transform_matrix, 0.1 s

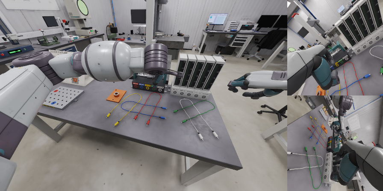R 655 -304 263, 53 1 -85, 26 95 17, 9, tips 24 37 133, 26 79 135, 8 54 93. L 698 81 214, 18 13 -98, -98 -3 -18, 9, tips 24 -38 133, 26 -79 135, 8 -55 93. Base. Camera 217 22 535, 73 20 -65, 26 -96 0
right matrix: -0.810 0.257 0.526 0.655 0.311 0.950 0.014 -0.304 -0.497 0.175 -0.850 0.263; gripper: 0.009; thumb: 0.024 0.037 0.133; index: 0.026 0.079 0.135; middle: 0.008 0.054 0.093
left matrix: 0.057 -0.983 0.176 0.698 -0.990 -0.033 0.134 0.081 -0.125 -0.182 -0.975 0.214; gripper: 0.009; thumb: 0.024 -0.038 0.133; index: 0.026 -0.079 0.135; middle: 0.008 -0.055 0.093
base: 0.000 0.000 0.000

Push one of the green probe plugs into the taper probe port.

right matrix: -0.810 0.256 0.528 0.655 0.311 0.950 0.017 -0.304 -0.497 0.178 -0.849 0.263; thumb: 0.024 0.037 0.134; index: 0.027 0.079 0.136
left matrix: 0.199 -0.974 0.104 0.698 -0.968 -0.179 0.173 0.025 -0.150 -0.135 -0.979 0.181; thumb: 0.024 -0.038 0.132; index: 0.027 -0.079 0.135
